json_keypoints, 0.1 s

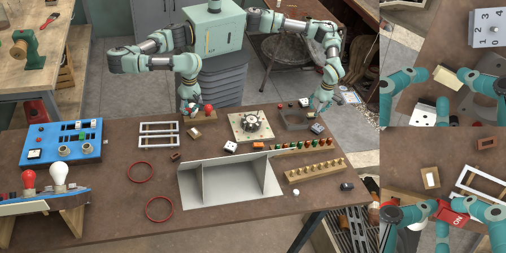R 391 -289 999, 0 0 -100, -45 -89 0, 20, tips 0 -15 145, 18 10 146, -16 9 146. L 517 356 861, 0 0 -100, 67 -74 0, 42, tips 0 29 147, 25 -14 147, -25 -15 147. Base. Camera 1257 -666 1903, -62 27 -73, 40 92 1
{"right": {"points": [391.3, -288.5, 1119.5, 400.5, -270.7, 999.5, 382.4, -306.4, 999.5], "thumb": [0.0, -15.3, 145.4], "index": [17.5, 10.3, 145.8], "middle": [-16.2, 8.8, 146.2]}, "left": {"points": [516.2, 356.5, 981.2, 537.2, 333.5, 861.3, 495.9, 379.3, 861.2], "thumb": [0.0, 28.7, 146.8], "index": [24.8, -14.4, 146.8], "middle": [-25.2, -14.7, 146.6]}, "base": [0.0, 0.0, 0.000]}

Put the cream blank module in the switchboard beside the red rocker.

{"right": {"points": [391.5, -288.5, 1119.5, 397.4, -277.2, 999.5, 386.0, -299.7, 999.5], "thumb": [0.0, -7.1, 141.3], "index": [3.7, 4.8, 139.0], "middle": [-1.6, 2.5, 139.0]}, "left": {"points": [514.8, 355.6, 978.8, 535.4, 332.4, 858.9, 494.5, 378.6, 858.8], "index": [24.9, -14.5, 146.7], "middle": [-25.0, -14.7, 146.7]}, "base": [0.0, -0.1, 0.000]}
